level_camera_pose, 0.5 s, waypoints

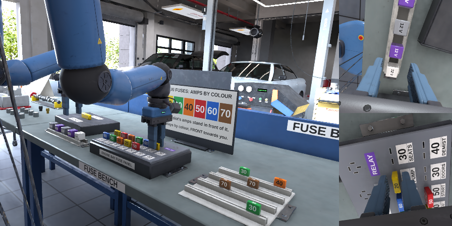R -31 245 795, 0 100 0, -65 0 -76, 24. L -381 193 1005, 0 100 0, 65 0 76, 44. Base. Camera 1176, 1 18 98, 100 -5 0
R492561449500600500435500424024 L405548501500600500565500576044 B500500500

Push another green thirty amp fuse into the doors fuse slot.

R499554446500600500435500424024
